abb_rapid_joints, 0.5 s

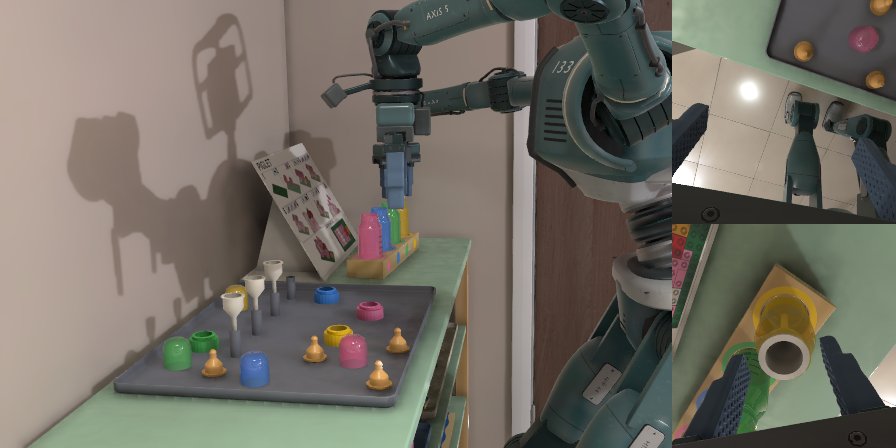R joints 86 74 -96 46 -84 82 -152, 413 -677 149, 1 0 -100, -83 -56 0, 54. L joints -31 123 39 121 116 -79 48, 367 273 294, 0 0 -100, 0 -100 0, 110. Torso joints 387. Base. Camera 314 1415 468, 12 -98 -19, -99 -11 -3
T_ROB_R: MoveAbsJ [86.4,73.6,-95.7,46.4,-84.3,82.2,-151.7], vmax, fine, tool0;
T_ROB_R: g_MoveTo 54.4;
T_ROB_L: MoveAbsJ [-30.5,123.2,39.3,121.1,116.4,-79.1,48.1], vmax, fine, tool0;
T_ROB_L: g_MoveTo 110.0;
Set_torso [387.4];
Set_base [0.0,0.0,0.0];

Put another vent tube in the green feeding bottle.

T_ROB_R: MoveAbsJ [89.7,74.6,-94.1,61.1,-88.0,85.8,-138.3], vmax, fine, tool0;
Set_base [0.1,0.0,0.0];
